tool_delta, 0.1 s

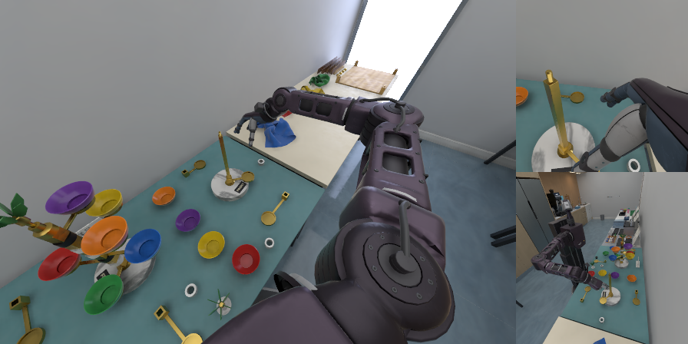R -52 390 501, -40 86 -31, -55 5 83, 81, tips 12 -10 103, 20 87 105, 6 88 105, -8 34 56, -18 32 50. Base. Head -37 49. Camera 651, 0 76 65, 100 0 0

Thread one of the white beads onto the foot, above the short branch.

R475503510492501511480t500514501i500490500m500488500r500500500l500500499 B500500500
